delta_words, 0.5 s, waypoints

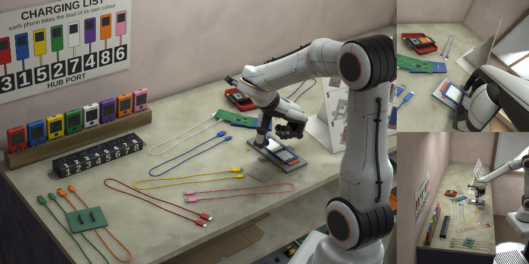R 310 1094 1558, 1 100 0, 77 -1 63, 28, tips 23 32 154, 23 101 157, 9 62 106, -14 57 94, -30 56 84. Camera 1139, 5 57 82, 100 -8 0

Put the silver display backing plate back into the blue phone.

R left 32 down 19 near 93 ccw 11 close 1t500500500i500500499m500500499r500500500l500500500
